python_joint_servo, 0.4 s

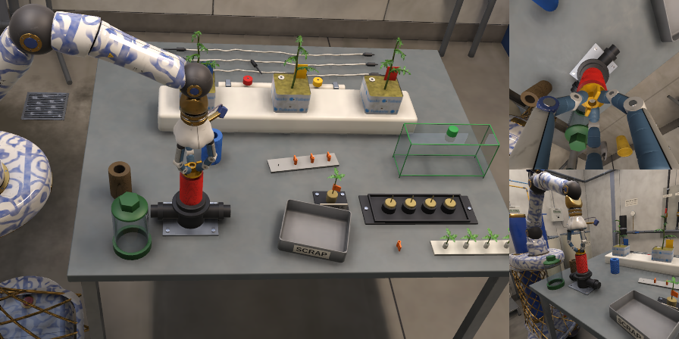R joints 9 31 -1 84 1 65 74, 567 -85 203, 0 0 -100, 11 -99 0, 16, tips 0 -19 146, 13 5 146, -13 7 146. Torso joints 588. Base. Camera 401 -1164 1326, 20 67 -72, 98 -19 9
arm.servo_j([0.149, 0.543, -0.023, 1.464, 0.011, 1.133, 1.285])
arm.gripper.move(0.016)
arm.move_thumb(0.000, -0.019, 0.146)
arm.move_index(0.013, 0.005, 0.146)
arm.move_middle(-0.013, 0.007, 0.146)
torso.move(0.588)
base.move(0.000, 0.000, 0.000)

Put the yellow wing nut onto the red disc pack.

arm.servo_j([0.014, 0.544, -0.217, 1.476, 0.118, 1.129, 2.070])
arm.gripper.move(0.001)
arm.move_thumb(0.000, -0.007, 0.141)
arm.move_index(0.004, 0.000, 0.141)
arm.move_middle(-0.003, -0.004, 0.139)
